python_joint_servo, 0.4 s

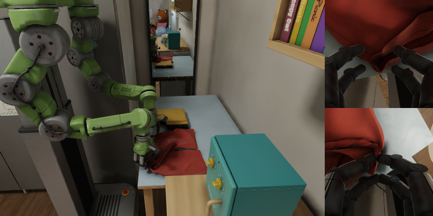R joints -12 -44 55 80 144 111 -74, 333 -143 789, 0 0 -100, -65 -76 0, 0, tips 19 -9 145, 18 5 143, -18 5 143, -18 -5 143. L joints -30 -34 61 67 139 114 -117, 366 47 810, 3 5 -100, -34 -94 -6, 43, tips 19 30 146, 18 -30 146, -18 -30 146, -18 30 146. Torso joints 764. Base. Camera 401 -803 1444, 2 88 -48, 100 -4 -2
right.servo_j([-0.212, -0.763, 0.958, 1.398, 2.514, 1.938, -1.283])
right.gripper.move(0.000)
right.move_thumb(0.019, -0.009, 0.145)
right.move_index(0.018, 0.005, 0.143)
right.move_middle(-0.018, 0.005, 0.143)
right.move_ring(-0.018, -0.005, 0.143)
left.servo_j([-0.531, -0.597, 1.066, 1.168, 2.422, 1.997, -2.049])
left.gripper.move(0.043)
left.move_thumb(0.019, 0.030, 0.146)
left.move_index(0.018, -0.030, 0.146)
left.move_middle(-0.018, -0.030, 0.146)
left.move_ring(-0.018, 0.030, 0.146)
torso.move(0.764)
base.move(0.000, 0.000, 0.000)

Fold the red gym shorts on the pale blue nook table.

right.move_thumb(0.018, 0.021, 0.125)
right.move_index(0.018, -0.032, 0.114)
right.move_middle(-0.018, -0.031, 0.116)
right.move_ring(-0.018, 0.031, 0.116)
left.servo_j([-0.504, -0.638, 1.132, 1.205, 2.386, 2.080, -2.062])
left.gripper.move(0.044)
